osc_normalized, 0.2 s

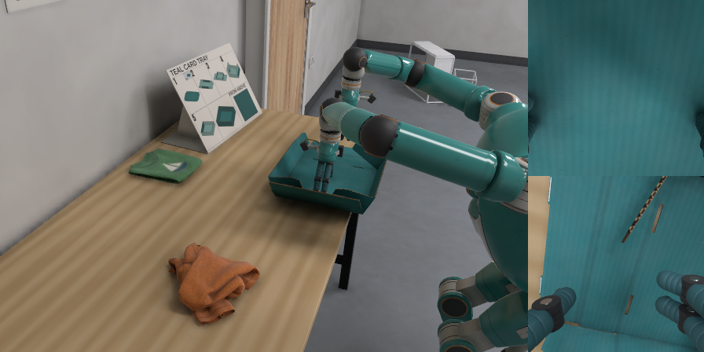R 544 -208 907, 2 0 -100, -25 97 -1, 65, tips 0 -42 146, 12 41 146, -12 40 146. L 559 4 817, 0 0 -100, -3 -100 0, 126, tips 0 75 146, 12 -74 146, -12 -74 147. Base. Camera 383 1286 1548, 24 -84 -48, -96 -29 3

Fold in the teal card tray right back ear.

[0.168, -0.044, 0.006, -0.002, -0.013, 0.148, -0.04, 0.000, 0.000, 0.000, 0.000, 0.000, 0.000, 0.000, 0.000, 0.000, 0.000, 0.000, 0.000, 0.000, 0.000, 0.000, -0.85, 0.000, 0.000, 0.000, 0.000, 0.000, 0.000, 0.000, 0.000, 0.000, 0.000, 0.000, 0.000]
